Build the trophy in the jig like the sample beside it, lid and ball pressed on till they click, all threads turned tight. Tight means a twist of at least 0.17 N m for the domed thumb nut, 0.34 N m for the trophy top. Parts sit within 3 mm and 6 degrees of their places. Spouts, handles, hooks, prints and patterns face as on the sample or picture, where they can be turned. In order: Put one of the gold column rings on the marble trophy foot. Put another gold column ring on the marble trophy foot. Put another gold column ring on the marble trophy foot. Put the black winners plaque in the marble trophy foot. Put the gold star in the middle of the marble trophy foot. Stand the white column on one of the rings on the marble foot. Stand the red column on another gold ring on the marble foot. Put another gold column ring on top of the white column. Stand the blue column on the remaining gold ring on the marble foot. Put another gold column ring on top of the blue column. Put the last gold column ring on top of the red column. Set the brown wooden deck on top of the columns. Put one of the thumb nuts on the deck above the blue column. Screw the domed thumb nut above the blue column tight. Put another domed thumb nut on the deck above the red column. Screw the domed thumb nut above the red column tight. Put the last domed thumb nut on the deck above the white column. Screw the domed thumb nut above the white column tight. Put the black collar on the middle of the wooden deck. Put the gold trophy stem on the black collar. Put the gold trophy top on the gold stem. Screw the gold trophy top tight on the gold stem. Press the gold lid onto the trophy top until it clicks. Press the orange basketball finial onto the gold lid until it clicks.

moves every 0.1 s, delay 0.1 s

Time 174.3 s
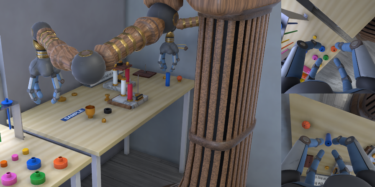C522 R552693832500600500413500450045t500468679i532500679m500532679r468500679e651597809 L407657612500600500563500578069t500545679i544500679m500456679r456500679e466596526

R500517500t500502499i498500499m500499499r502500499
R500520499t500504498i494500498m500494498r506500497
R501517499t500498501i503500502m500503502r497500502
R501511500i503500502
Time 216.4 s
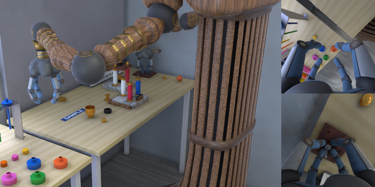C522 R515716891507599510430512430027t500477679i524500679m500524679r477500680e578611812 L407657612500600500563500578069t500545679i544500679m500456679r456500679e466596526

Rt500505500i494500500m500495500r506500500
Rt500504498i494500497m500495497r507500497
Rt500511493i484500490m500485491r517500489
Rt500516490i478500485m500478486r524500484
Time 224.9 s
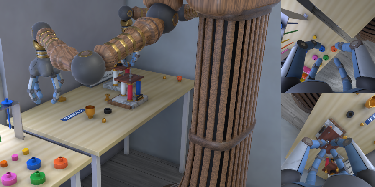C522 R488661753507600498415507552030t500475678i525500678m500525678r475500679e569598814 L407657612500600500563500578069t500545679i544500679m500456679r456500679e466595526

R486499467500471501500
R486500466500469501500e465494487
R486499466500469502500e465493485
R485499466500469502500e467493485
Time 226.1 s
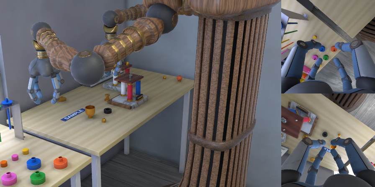C522 R468660710502600503431503428031t500475678i526500679m500526679r475500679e530590793 L407657612500600500563500578069t500545679i544500679m500456679r456500679e466596526

R485500467498470501500
R487501470499473501500
R490504474499476501500e482498480
R492514480499481501500e487502484
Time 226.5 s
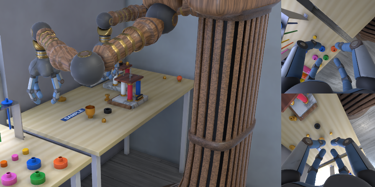C522 R461662694500600501472501404031t500475678i526500679m500526679r475500679e518589781 L407657612500600500563500578069t500545679i544500679m500456679r456500679e466595526

R494525485499486501500
R497532491499492501500
R500535496499496501500
R501535499
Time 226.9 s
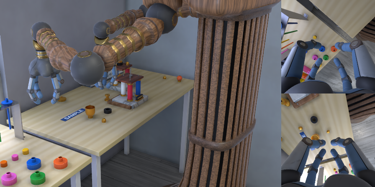C522 R458675690500600500487500401031t500475678i526500679m500526679r475500679e516595776 L407657612500600500563500578069t500545679i544500679m500456679r456500679e466595526

R502535500e501518494
R502534500e501516494
R501534500e501516494
R502534501
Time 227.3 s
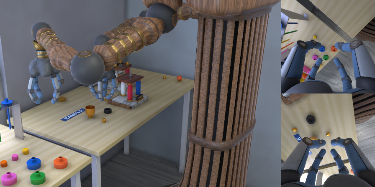C522 R459691690500600500487500401031t500475678i526500679m500526679r475500679e517603774 L407657612500600500563500578069t500545679i544500679m500456679r456500679e466595526

R501534501
R501534500
R502532500
R502525500e500511493
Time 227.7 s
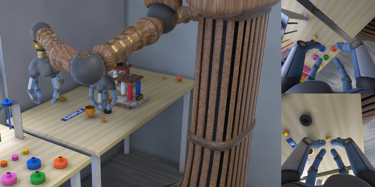C522 R459704690500600500487500401031t500475678i526500679m500526679r475500679e518609773 L407657612500600500563500578069t500545679i544500679m500456679r456500679e466595526

R501516500
R501508500
R501502500500500500500
hold
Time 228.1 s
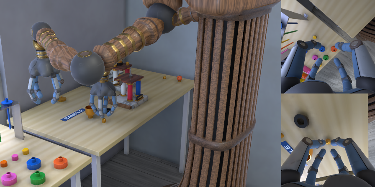C522 R459711690500600500487500401031t500475678i526500679m500526679r475500679e519613771 L407657612500600500563500578069t500545679i544500679m500456679r456500679e466595526

hold
hold
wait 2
R502504500
R502509500
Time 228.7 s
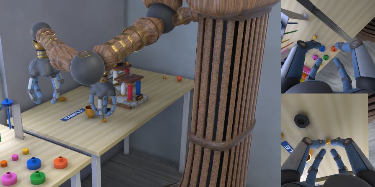C522 R458711690500600500487500401031t500475678i526500679m500526679r475500679e519614771 L407657612500600500563500578069t500545679i544500679m500456679r456500679e466595526

R502515501
R502517501
R502514500
R501509500
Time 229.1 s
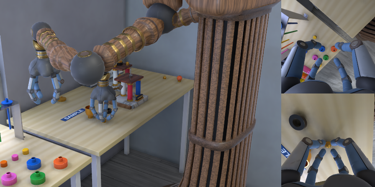C522 R459718690500600500487500401031t500475678i526500679m500526679r475500679e520617769 L407657612500600500563500578069t500545679i544500679m500456679r456500679e466595526

R501504500
hold
hold
Rt500502501i497500500m500497500r503500500
Rt500504501i494500500m500495500r505500500
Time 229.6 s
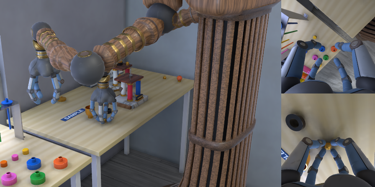C522 R459719690500600500487500401030t500475679i525500679m500525679r475500679e520618769 L407657612500600500563500578069t500545679i544500679m500456679r456500679e466595526

Rt500505500m500494500
Rt500506500i494500500m500494500r505500500
Rt500503498i496500498m500496498r504500498
Rt500507496i490500494m500491494r510500494
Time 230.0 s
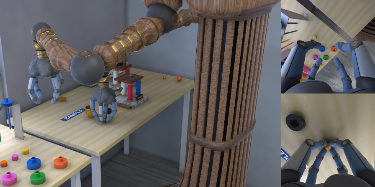C522 R459719690500600500487500401020t500480680i520500680m500520680r480500679e520618769 L407657612500600500563500578069t500545679i544500679m500456679r456500679e466595526

R501499500t500511494i484500491m500485491r516500491
R501493500t500511494i484500491m500485491r516500491
R501485500m500485492e496490502
R501472500i484499491r516500491
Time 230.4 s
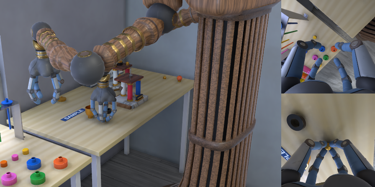C522 R459716690500600500487500401018t500481678i519500678m500519678r481500678e520616770 L407657612500600500563500578069t500545679i544500679m500456679r456500679e466595526

R501459501
R502451500
R501447500e493472507
R501446500
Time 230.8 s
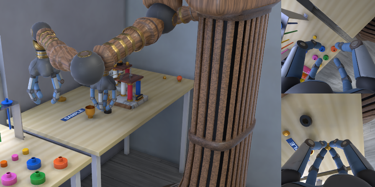C522 R459697690499600500487500401018t500481678i519500678m500519678r481500678e518606774 L407657612500600500563500578069t500545679i544500679m500456679r456500679e466595526

R501446500
R502447500e495474505
R504448502500499500500e496473505
R509453506500496500500e500475508
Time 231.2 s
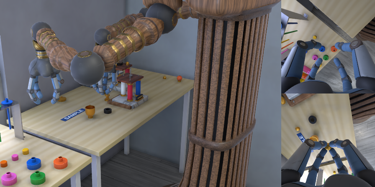C522 R459674690499600500487500401018t500481678i519500678m500519678r481500678e517594778 L407657612500600500563500578069t500545679i544500679m500456679r456500679e466595526

R515462511500492499500e505479512
R524476519500487499500e514486520
R532487524500482500500e522492526
R538495529500479500500e529494531
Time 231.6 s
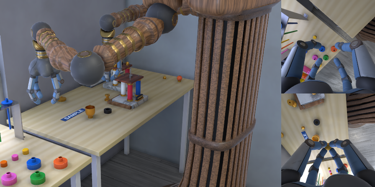C522 R469662698499600500506500400018t500481678i519500678m500519678r481500678e523587787 L407657612500600500563500578069t500545679i544500679m500456679r456500679e466595526

R541498532500477499500e533494532
R541500534500475499500e536494531
R540500536501475499500
R537500539501475499500
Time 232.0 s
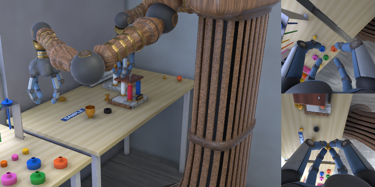C522 R486662712499600500542500409018t500481678i519500678m500519678r481500678e540585802 L407657612500600500563500578069t500545679i544500679m500456679r456500679e466595526

R533500543500474499500
R527500546500474499500e548487527
R522500549500475499500e548486523
R516499551501475499500e547487520
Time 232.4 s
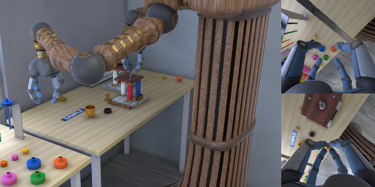C522 R497662732500600500573500432018t500481678i519500678m500519678r481500678e562580814 L407657612500600500563500578069t500545679i544500679m500456679r456500679e466595526

R512499551500476500500e544487515
R510500551500476500500
R510500550501477500500
R509505544501480500500
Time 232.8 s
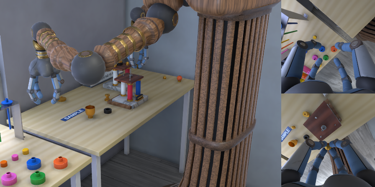C522 R502662755500600500593500462018t500481678i519500678m500519678r481500678e582575820 L407657612500600500563500578069t500545679i544500679m500456679r456500679e466596526

R507512536501483500500
R505522525501488500500
R503528515501494500500e505513500
R502525506500497500500e499511499
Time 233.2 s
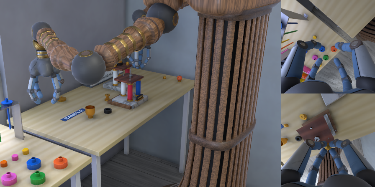C522 R503671767500600500598500480018t500481678i519500678m500519678r481500678e589578821 L407657612500600500563500578069t500545679i544500679m500456679r456500679e466596526

R501517501
R501508499t500511494m501486492r516501491
hold
R502499500
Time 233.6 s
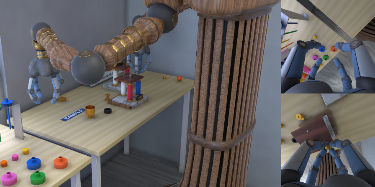C522 R503676767500600500598500481018t500482678i519500678m500519678r481501678e589580821 L407657612500600500563500578069t500545679i544500679m500456679r456500679e466596526

hold
hold
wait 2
R501500500
R500503500
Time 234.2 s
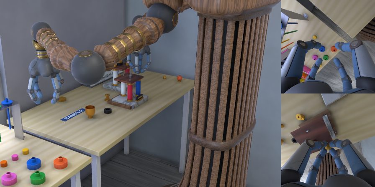C522 R503676767500600500598500481018t500482678i519500678m500519678r481501678e589580821 L407657612500600500563500578069t500545679i544500679m500456679r456500679e466596526

R500505500
R500505500500500501500
R501505500
R502505501
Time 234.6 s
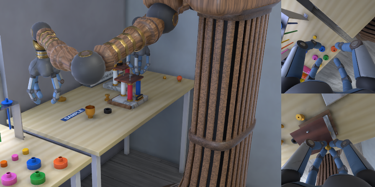C522 R503679767499600500598501481018t500482678i519500678m500519678r481501678e589582821 L407657612500600500563500578069t500545679i544500679m500456679r456500679e466596526

R502505501
R501505500
R501505500
R501503500
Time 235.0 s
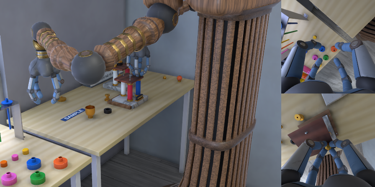C522 R503681767499600500598501481018t500482678i519500678m500519678r481501678e589584821 L407657612500600500563500578069t500545679i544500679m500456679r456500679e466596526

R501499500
hold
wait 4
R501500500500501500500
R501500500500509500500
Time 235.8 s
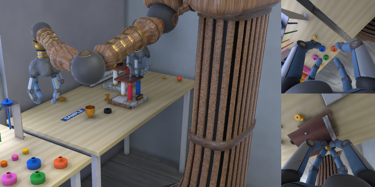C522 R503681767500600500598501481018t500482678i519500678m500519678r481501678e589584821 L407657612500600500563500578069t500545679i544500679m500456679r456500679e466596526

R501500500500518500500m500486493r516499492
R501500500500526500500
R501500500500530500500
R501500500500527500500
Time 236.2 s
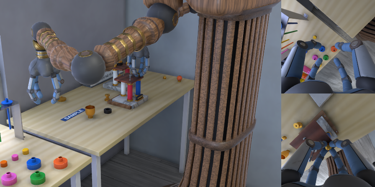C522 R503681767500600500585500447018t500482678i519500678m500519678r481501678e590588820 L407657612500600500563500578069t500545679i544500679m500456679r456500679e466596526

R501500500500522500500
R501500500500513500500
hold
hold
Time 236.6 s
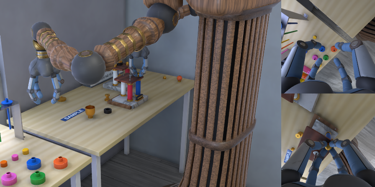C522 R503681767500600500572500430018t500482678i519500678m501519678r481501678e590591820 L407657612500600500563500578069t500545679i544500679m500456679r456500679e466596526

Rt500508495i487500493m499489494r512499493
R501499500t500503499i496500498m500496498r504500498
R501498500t500499500i501500500m500501500r499500500
R501497500500499500500t500499500i501500500m500501500r499500500
R501494500500493500500t500498500i501500500m500501500r498500500e497492501
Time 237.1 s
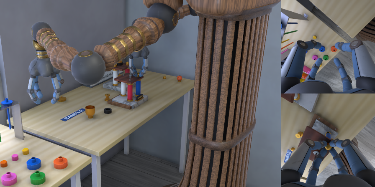C522 R503680767500600500573500431022t500480678i521501679m501522679r480501679e590590820 L407657612500600500563500578069t500545679i544500679m500456679r456500679e466596526

R501491500500487500500t500498499i502500499m500502499e497487502
R502489500500483500500t500498500r498500500
R502489500500483500500t500498500i502500500m500501500r498499500
R501493501500490500500t500498501m500501501
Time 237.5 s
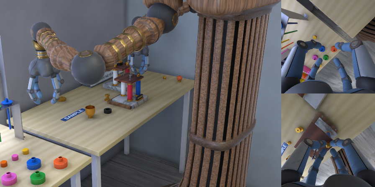C522 R503676767500600501586500449025t500478678i523501678m501523678r478501678e589585821 L407657612500600500563500578069t500545679i544500679m500456679r456500679e466596526

R501497500i501500501r498499501
hold
Rt500499500
Rt500503500i497499500m499497500r503500500
R502500500499500501500t500508500i492499500m499492500r509500500
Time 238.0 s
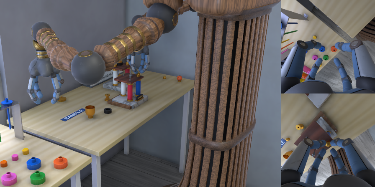C522 R503675767500600500588500452027t500476679i524501679m501524679r476500679e589584821 L407657612500600500563500578069t500545679i544500679m500456679r456500679e466596526

Rt500503500i498500499m500498499r503500499
R502500501499500502500t500505498i491500496m500492496r509500496
R502500501499500503500t500504500i495500500m500496500r505500500
R503500501498500504500i497500501m500498501r503500501
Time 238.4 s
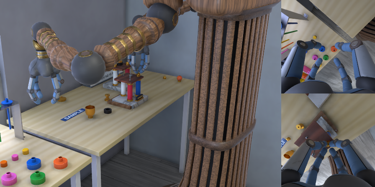C522 R503676767498600499588501452014t500483678i516500677m500517677r484500677e592585821 L407657612500600500563500578069t500545679i544500679m500456679r456500679e466596526

R503500501497500504500t500503501i498500502m500499502r502500502
R503500501497500505500t500501499i498500499m500498499r502500499
R503500501498500505500t500506497i490500495m500491496r510500495
R503500501498500504500t500501500i498500499m500499500r502500499
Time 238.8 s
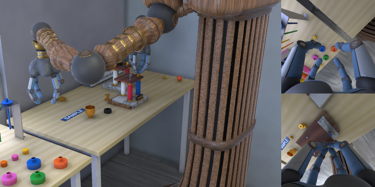C522 R503676767492600495587505452008t500487678i513500678m500514678r487500678e599588821 L407657612500600500563500578069t500545679i544500679m500456679r456500679e466596526

R503500501498500504500t500502500i497500499m500498499r504500499
R502500501498500503500m500498499
R502501500499500502500t500500501i501500501m500499501r499500501
R502505500i501500501r499500500
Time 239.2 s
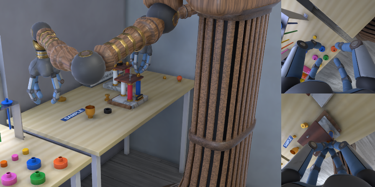C522 R504676768487599493587508452006t500488679i512500678m500513678r489500679e603589821 L407657612500600500563500578069t500545679i544500679m500456679r456500679e466596526

R502509500499502500500
R501507501498515499500
R501504501496530498500t500500499
R501504500494540497500r500499500e504520496
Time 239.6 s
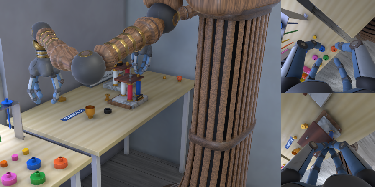C522 R504678767486599493579506439007t500487679i513500679m500514679r487501679e605594820 L407657612500600500563500578069t500545679i544500679m500456679r456500679e466596526

R501504501494546496500
R501504501494549496500i499500500
R501504501493549496500m499498499
R501504501493549496500
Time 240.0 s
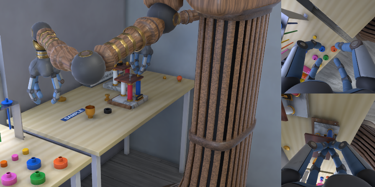C522 R504678767486599492522495403007t500487678i513500679m501514680r487501679e608604818 L407657612500600500563500578069t500545679i544500679m500456679r456500679e466596526

R501504501494550496500r500497501
R501504501494551496500e502527490
R501504500493551496500m498497498e502527489
R501504501493551496500i499500499m498496498r500496500e501528488
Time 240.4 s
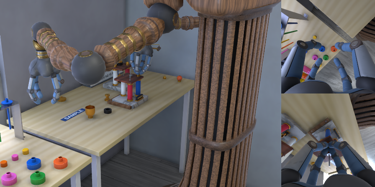C522 R504678767486599492450486415007t500487678i514500680m501514680r488502679e609615813 L407657612500600500563500578069t500545679i544500679m500456679r456500679e466596526

R501504501493551496500t500500501
R501504501493552496500
R501504501493552495500i497500498m499498499r499495501
R501504500493551495500i496501498m499499500r498495501
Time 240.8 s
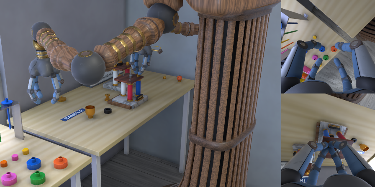C522 R504678768486599492404484476006t500487679i515500680m501513679r488502678e610628807 L407657612500600500563500578069t500545679i544500679m500456679r456500679e466596526

R501504500493551496500e498529481
R502505500493553496500m499500500e498529480
R502505500492554496500i497501499r498495502e497532477
R501504500492553496500t500501499i496501499r497495502e495533474
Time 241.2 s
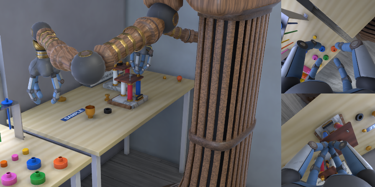C522 R504678768486599493415492552007t500487680i514500679m501513679r488501678e609641799 L407657612500600500563500578069t500545679i544500679m500456679r456500679e466596526

R501504500493553496500e493532472
R501505500493554496500i496501498e492531471
R501504499492554496500e491531469
R500504500492555496500t500503499r496497503e489530467
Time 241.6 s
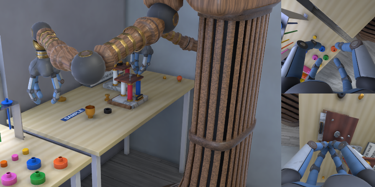C522 R504678768486599492478504597008t500485680i513499679m500513679r489499678e606654787 L407657612500600500563500578069t500545679i544500679m500456679r456500679e466596526

R500504500493554496500t500503498i497502498e490524472
R501504499493551496500e494513484
R500505499494548496500t500504498r496497502e498505494
R500504500495543497500t500503499e500502498
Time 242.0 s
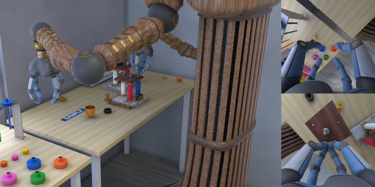C522 R504678768486599492545513588008t500486679i512500678m500514679r488499679e604660779 L407657612500600500563500578069t500545679i544500679m500456679r456500679e466596526

R500504500495537498500t500502499r496498502e501501499
R501504500497523499500t500502499r496498502e501501499
R501504500499509499500i499501500
hold
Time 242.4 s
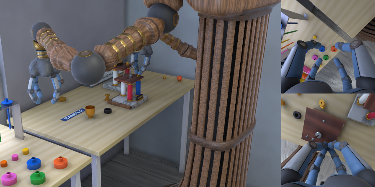C522 R504678768486599492584516552007t500487679i512500678m499514679r487499679e604660779 L407657612500600500563500578069t500545679i544500679m500456679r456500679e466596526

hold
R501499500r497499501e500496504
R501495500500497500500e500492510
R501495501502485501500t500502499i500501500r500501500e502487516
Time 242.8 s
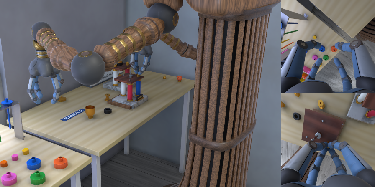C522 R504677768487599492584515552007t500487679i512501678m499514679r484498680e604658781 L407657612500600500563500578069t500545679i544500679m500456679r456500679e466596526

R501497500504471503500t500501500i501499500r502501499e505483520
R502499500506458504500t500499500r503502498
R502500500507450504500t500499500r503501499e508473527
R501499500507448504500
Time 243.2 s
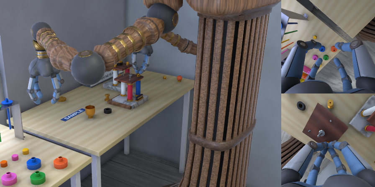C522 R504676767486599493548513587007t500487679i513500678m500514679r486500679e607649791 L407657612500600500563500578069t500545679i544500679m500456679r456500679e466596526

R501499501506448504500r501500500e506469526
R502500501506448504500
R502500501507448504500e504469523
R501499500507448504500
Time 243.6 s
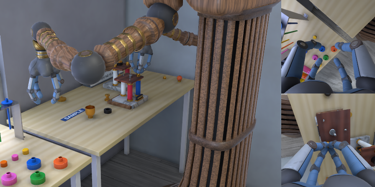C522 R504677768486599493471503596007t500487679i513500679m500514679r487500679e609636802 L407657612500600500563500578069t500545679i544500679m500456679r456500679e466596526

R501499500506449504500
R502499500506450504500e501472517
R502499500506450504500
R501499500507450504500
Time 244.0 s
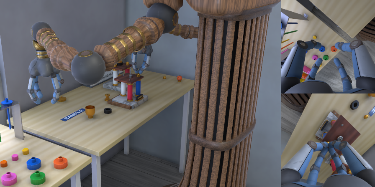C522 R504676768486599493413492548007t500487679i513500679m500514679r487500679e609623810 L407657612500600500563500578069t500545679i544500679m500456679r456500679e466596526

R501500500507450504500e498472513
R501500501506450504500
R502499501506450504500
R502499500507450504500
